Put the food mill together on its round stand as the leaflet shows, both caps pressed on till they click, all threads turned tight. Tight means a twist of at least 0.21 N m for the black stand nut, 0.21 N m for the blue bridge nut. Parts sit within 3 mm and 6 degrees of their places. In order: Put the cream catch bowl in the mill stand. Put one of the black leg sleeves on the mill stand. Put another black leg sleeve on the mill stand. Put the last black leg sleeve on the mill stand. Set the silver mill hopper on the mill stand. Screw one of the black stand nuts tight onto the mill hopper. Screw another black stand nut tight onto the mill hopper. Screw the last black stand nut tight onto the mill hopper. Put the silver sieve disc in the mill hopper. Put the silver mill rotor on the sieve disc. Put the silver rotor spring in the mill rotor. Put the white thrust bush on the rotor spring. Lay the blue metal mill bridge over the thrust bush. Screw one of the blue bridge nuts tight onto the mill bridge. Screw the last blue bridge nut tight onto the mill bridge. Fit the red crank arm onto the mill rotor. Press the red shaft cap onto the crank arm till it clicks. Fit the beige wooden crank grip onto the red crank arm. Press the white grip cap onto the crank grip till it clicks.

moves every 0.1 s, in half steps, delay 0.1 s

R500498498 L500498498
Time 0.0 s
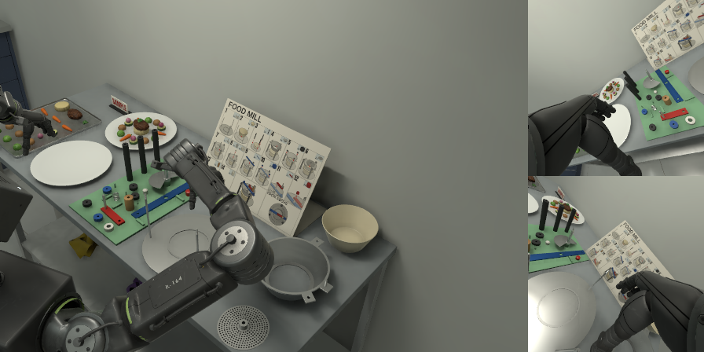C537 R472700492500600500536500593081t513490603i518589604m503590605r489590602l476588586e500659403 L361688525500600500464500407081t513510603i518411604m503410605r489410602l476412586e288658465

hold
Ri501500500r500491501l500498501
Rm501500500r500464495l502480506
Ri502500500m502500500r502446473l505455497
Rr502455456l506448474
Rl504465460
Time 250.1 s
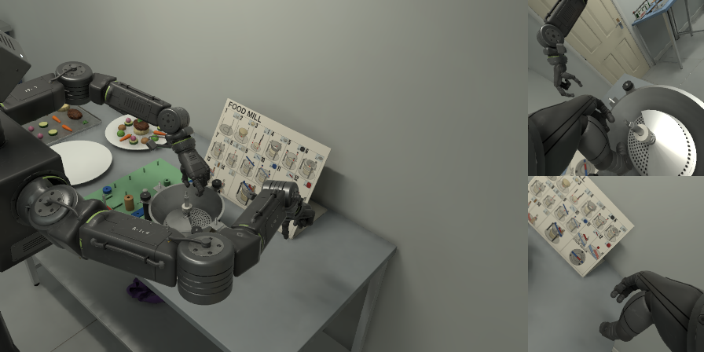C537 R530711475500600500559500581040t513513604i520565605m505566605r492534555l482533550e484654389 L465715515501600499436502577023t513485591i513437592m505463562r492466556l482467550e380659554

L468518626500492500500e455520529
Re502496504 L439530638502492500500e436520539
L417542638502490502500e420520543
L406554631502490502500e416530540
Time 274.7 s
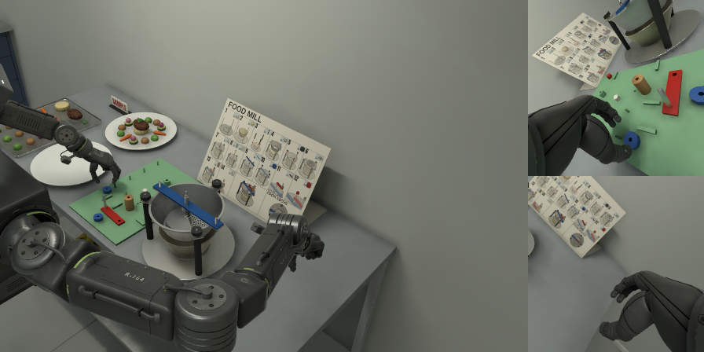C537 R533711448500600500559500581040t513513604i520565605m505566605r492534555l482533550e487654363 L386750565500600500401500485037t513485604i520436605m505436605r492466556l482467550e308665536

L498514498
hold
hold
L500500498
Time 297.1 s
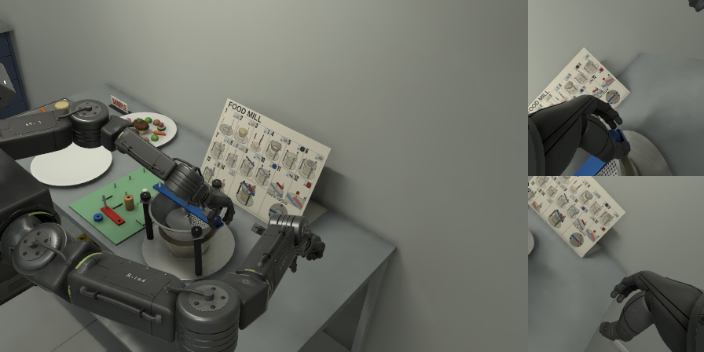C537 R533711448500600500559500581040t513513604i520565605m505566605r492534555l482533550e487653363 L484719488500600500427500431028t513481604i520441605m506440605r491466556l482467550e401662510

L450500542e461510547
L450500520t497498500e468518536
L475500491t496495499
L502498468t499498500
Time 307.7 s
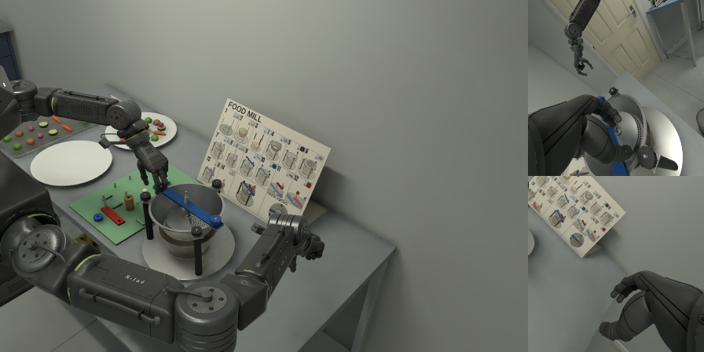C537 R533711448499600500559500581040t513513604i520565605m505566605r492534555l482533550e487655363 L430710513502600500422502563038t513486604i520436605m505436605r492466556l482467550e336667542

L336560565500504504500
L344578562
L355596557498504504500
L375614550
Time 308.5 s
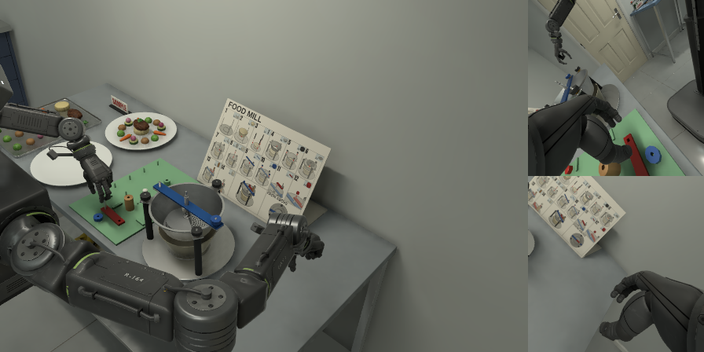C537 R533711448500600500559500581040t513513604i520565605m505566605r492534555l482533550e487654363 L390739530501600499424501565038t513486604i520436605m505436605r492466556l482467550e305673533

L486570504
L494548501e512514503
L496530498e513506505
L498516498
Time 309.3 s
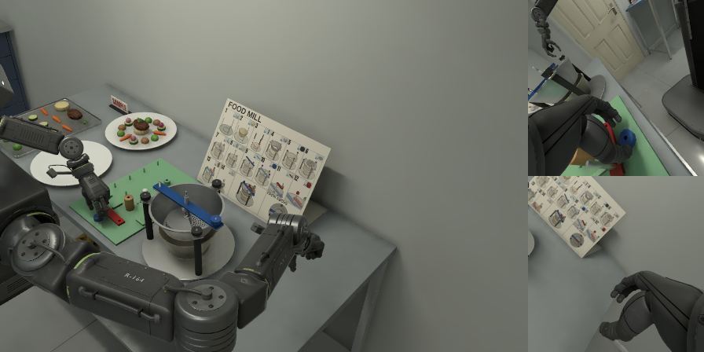C537 R533711448500600500559500581040t513513604i520565605m505566605r492534555l482533550e487654363 L387752531500600500424500565038t513486604i520436605m505436605r492466556l482467550e307676533

hold
hold
L500500498
hold
L500500498
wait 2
L500504500
L498512500
L498522500500502500500
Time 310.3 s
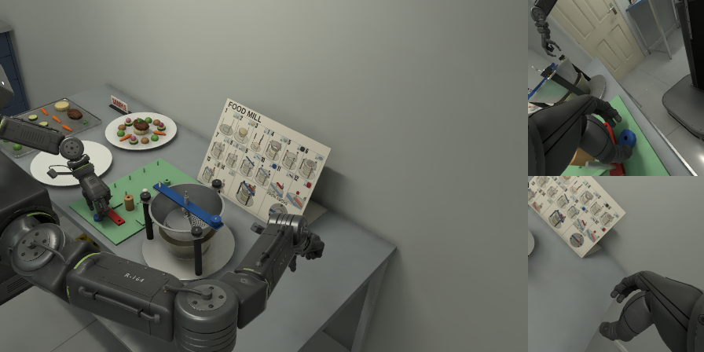C537 R533711448500600500559500581040t513513604i520565605m505566605r492534555l482533550e487654363 L388753531500600500424500565038t513486604i520436605m505436605r492466556l482467550e307676533

L498528498
L498528498
L498522500
hold
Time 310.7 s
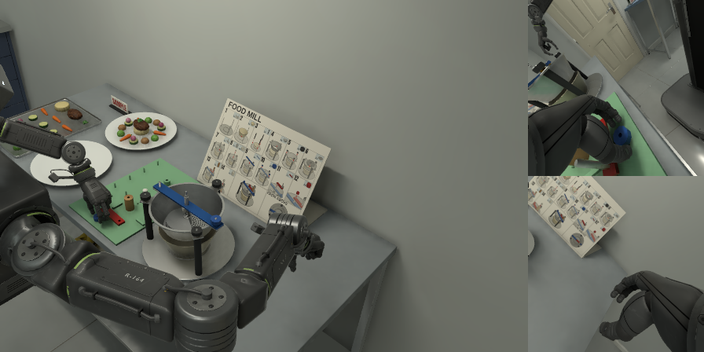C537 R533711448500600500559500581040t513513604i520565605m505566605r492534555l482533550e487654363 L388757531500600500425500566038t513486604i520436605m505436605r492466556l482467550e308679533

hold
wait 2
Lt500495500i500505500m500504500
hold
Li500506500m500504500
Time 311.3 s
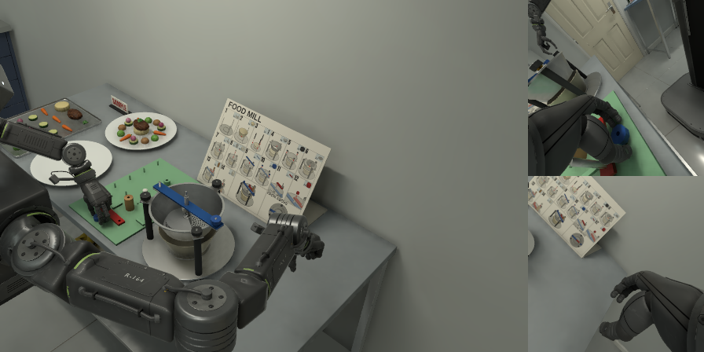C537 R533711448500600500559500581040t513513604i520565605m505566605r492534555l482533550e487654363 L388758531500600500425500566036t513485604i520436605m505437605r492466556l482467550e309679533

Lt500496500i500506500m500504500
Lt500496500i500506500m500504500
Lt500496500i500506500m500504500
Lt500501500i500501500m500504500
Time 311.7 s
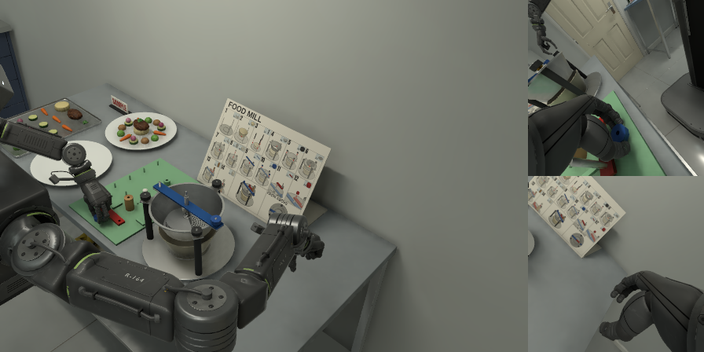C537 R533711448500600500559500581040t513513604i520565605m505566605r492534555l482533550e487654363 L388758531500600500425500566024t513480605i520444606m505442605r492466556l482467550e309679533

Lt500499499i499502499m500500501
Lt500493499i499504499m500501500r500500499
Lt501487497i499506498m500503498r500500498l501500498
L500494498m500504498r500500497
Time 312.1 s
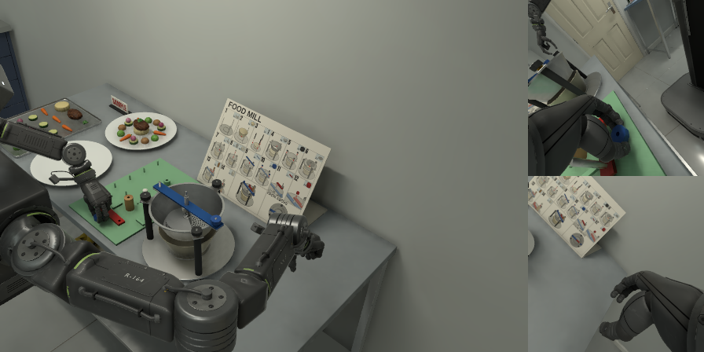C537 R533711448500600500559500581040t513513604i520565605m505566605r492534555l482533550e487654363 L388758531500600500425500566023t512480604i520446605m505443606r492466555l482467550e309679533

L500482498500498502500i499507499m500505498
L504462498499492506500r500500498l501500498
L512436499496482515500t501489497i499507498r500500498
L530412497495470523500m500506498r500500498l500500498
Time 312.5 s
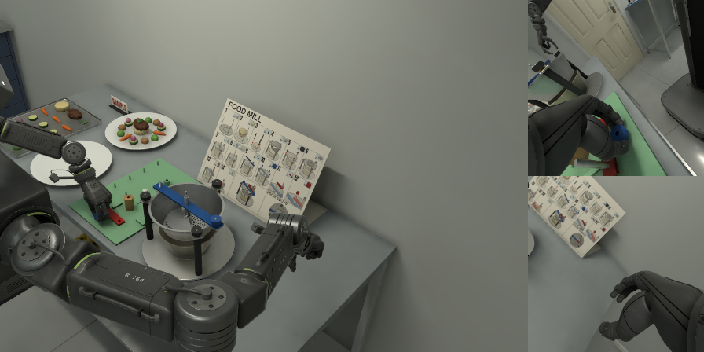C537 R533711448500600500559500581040t513513604i520565605m505566605r492534555l482533550e487654363 L388755531498600500423499564021t512478604i520446606m505443605r492467552l483467547e308677534

L548394497493458531500t502488497r500500498l500500498
L566388495498446534500r500500498l500500498
L578392495504438534500r500500498
L584400493509430529500e572464528
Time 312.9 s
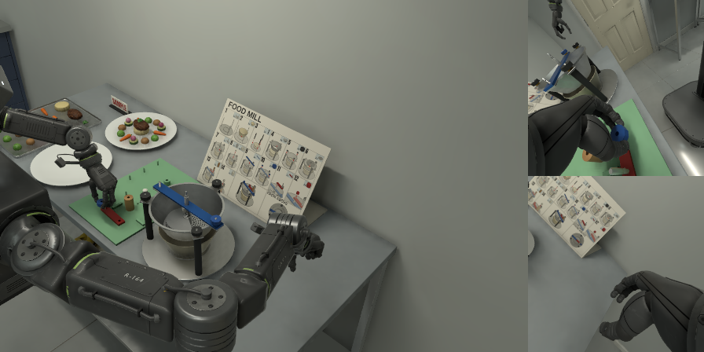C537 R533711448500600500559500581040t513513604i520565605m505566605r492534555l482533550e487654363 L395738530482598495412487545021t512479604i520446605m506444605r492467550l483467545e314672537

L584410493513426523500e575462526
L583418491516424514500r499499499l500499499e575464522
L583424491519424506500e576466518
L585430490520426496500e576470514
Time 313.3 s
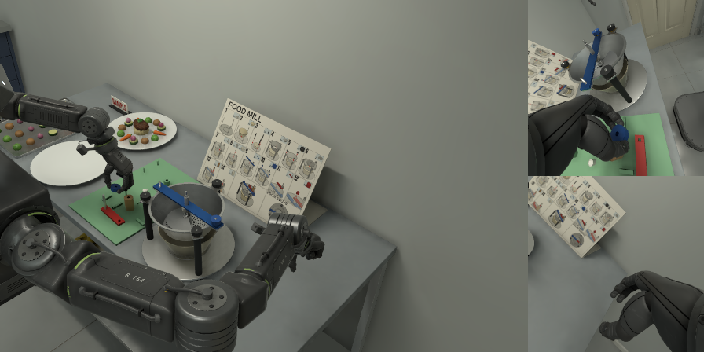C537 R533711448500600500559500581040t513513604i520565605m505566605r492534555l482533550e487654363 L409724529472596493404473507021t513479604i520446605m506444605r492466549l482467544e326666541

L585434490521426488500
L585438490520430480500r500499499l500499499
L585442490519434474500e575470504
L583452489517442472500e575466502
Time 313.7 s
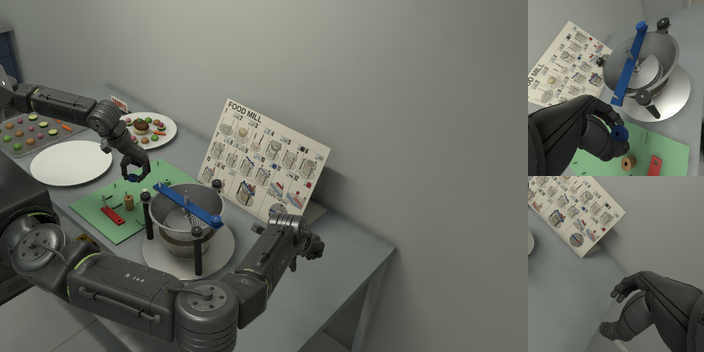C537 R533711448500600500559500581040t513513604i520565605m505566605r492534555l482533550e487654363 L423714528481598494408480466021t513479604i520446605m506444605r491466548l482466543e338662542

L577466489515452472500e570462498
L563484491511462475500e560474495
L543506493508472481500e544494497
L524518497505482487500e530506495
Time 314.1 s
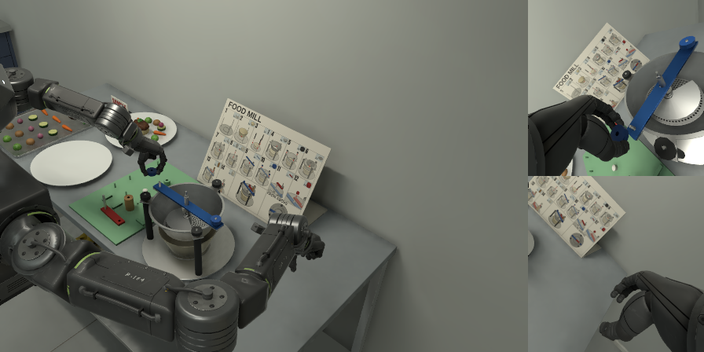C537 R533711448500600500559500581040t513513604i520565605m505566605r492534555l482533550e487654363 L436709527496600499419496442021t513479604i520446605m506444605r492465548l482465543e348657542

L510520499
L500516500
L498510500
L496506498
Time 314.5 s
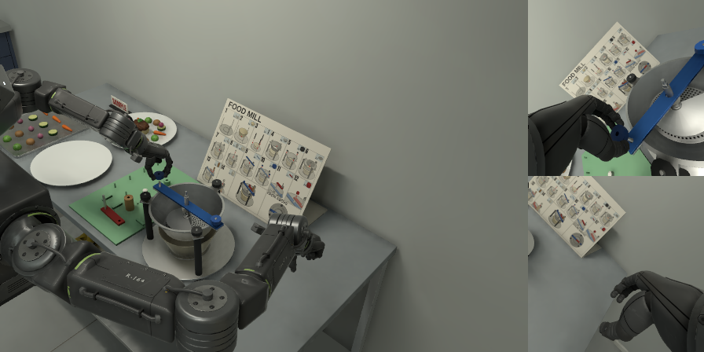C537 R533711448500600500559500581040t513513604i520565605m505566605r492534555l482533550e487654363 L438712527500600500422500437021t513479604i520446605m506444605r492465548l482465543e350659541

hold
hold
hold
hold
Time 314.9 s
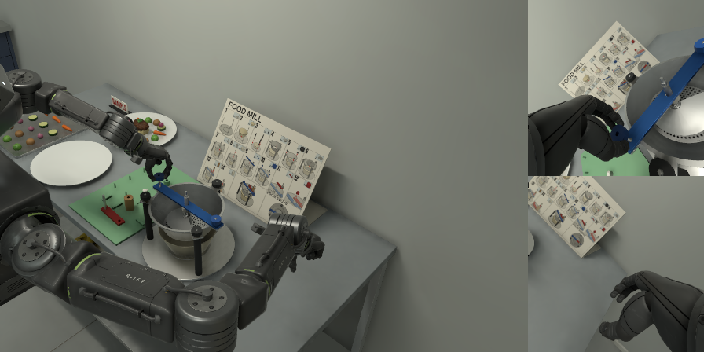C537 R533711448500600500559500581040t513513604i520565605m505566605r492534555l482533550e487654363 L438713526500600500422500437021t513479604i520446605m506444605r492465548l482465543e350659541

hold
hold
L496500500
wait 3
L496500500502500498500
L496504500
L496508500
L496512500
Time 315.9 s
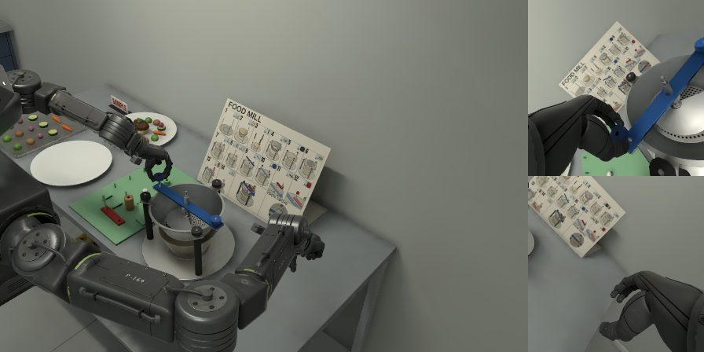C537 R533711448500600500559500581040t513513604i520565605m505566605r492534555l482533550e487654363 L438713527500600501422501437021t513479604i520446605m506444605r492465548l482465543e350659541

L496514500
L498514498t503488498m499506498r500499499
L496514498
L496514500
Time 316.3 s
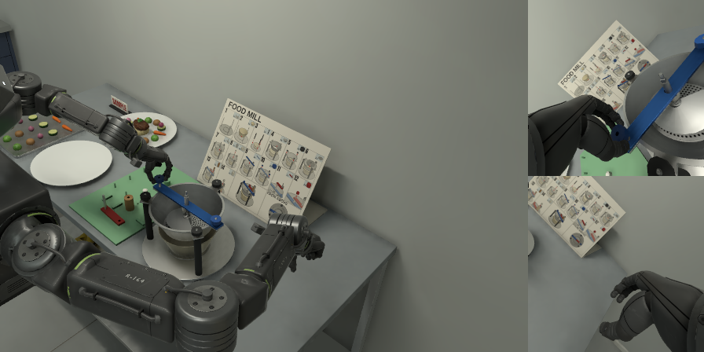C537 R533711448500600500559500581040t513513604i520565605m505566605r492534555l482533550e487654363 L438716527501600501422501437021t513479604i520446605m505444605r492465547l482465543e350661541

L496514500
L496512500
Lt500487496m500505498
hold
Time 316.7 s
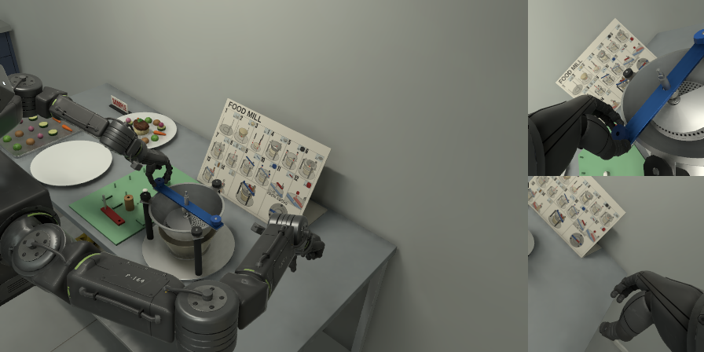C537 R533711448500600500559500581040t513513604i520565605m505566605r492534555l482533550e487654363 L438718527501600501422501437021t514478605i520446605m505444605r492464547l482465543e350662541

hold
L485502492t500494499i499504499m500503499
L480504482498500500500t500500501i500501500m500501500
L499504472t500502501i500499500m500499500
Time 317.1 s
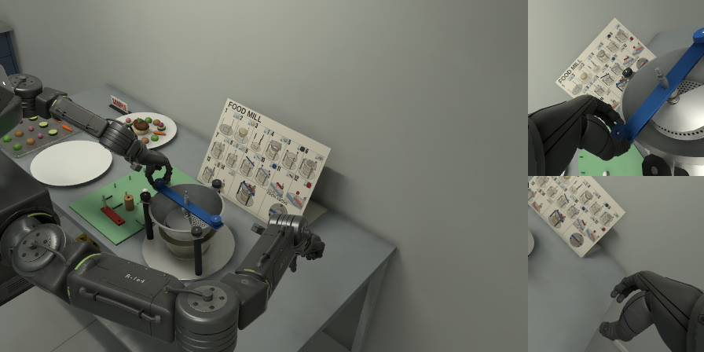C537 R533711448500600500559500581040t513513604i520565605m505566605r492534555l482533550e487654363 L438718526501600501422501437022t514477604i521443606m505441605r492464547l482465543e349662541

L520504466t500504500
L530502482t500504500i499501499m500502499e545500491
L527498511t500503500i500499500m500503499
L501498542i500498500m500502499
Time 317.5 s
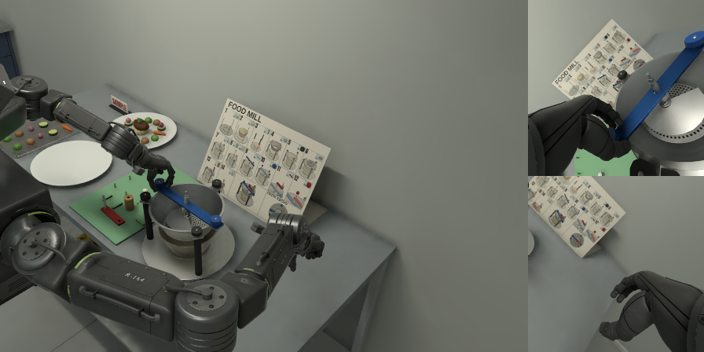C537 R533711448500600500559500581040t513513604i520565605m505566605r492534555l482533550e487654363 L441718523500600500422500437027t514481605i520443605m505440605r492464547l482465543e354662540

L473500559i500497500r500502502l500501502
L449500548t499500500r500501505l500501504
L444500524r500501505
L464500486t493494499
